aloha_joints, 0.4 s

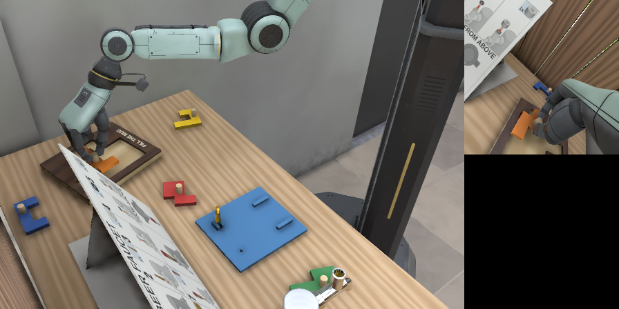R joints -32 30 66 20 -65 -35, 606 425 849, 0 -1 -100, 45 90 -1, 1, tips 19 42 149, 21 71 150, 8 54 75, -14 51 67. Torso joints 702. Base. Camera 39 1118 1554, 23 -73 -65, -95 -31 1
[-0.562, 0.518, 1.157, 0.346, -1.133, -0.609, 0.01, 0.019, 0.042, 0.149, 0.021, 0.071, 0.150, 0.008, 0.054, 0.075, -0.014, 0.051, 0.067, 0.702, 0.000, 0.000, 0.000]

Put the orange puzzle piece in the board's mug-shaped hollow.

[-0.559, 0.577, 0.991, 0.414, -1.049, -0.730, 0.00, 0.020, 0.051, 0.147, 0.022, 0.064, 0.148, 0.008, 0.054, 0.075, -0.014, 0.051, 0.067, 0.702, 0.000, 0.000, 0.000]
